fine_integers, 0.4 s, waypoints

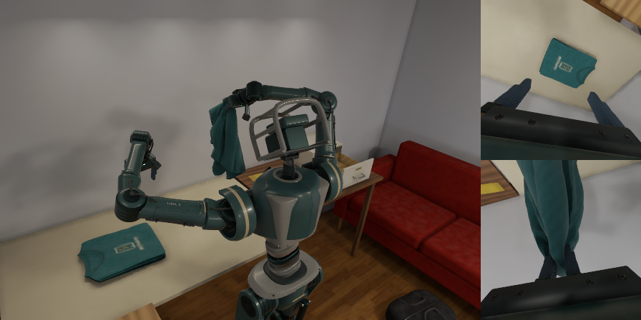R 482 -49 1475, 82 0 -57, 0 100 1, 15. L 466 382 1233, 21 3 -98, -18 98 -1, 110. Base. Camera -681 723 1944, 72 -52 -46, -57 -82 5
48197,-4851,147461,22,21827,69,1491,46597,38190,123285,-2637,29131,161,11000,0,0,0

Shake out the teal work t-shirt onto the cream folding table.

48435,-4778,147391,30,21834,76,830,46672,38191,123250,-2637,29140,163,11000,0,0,0
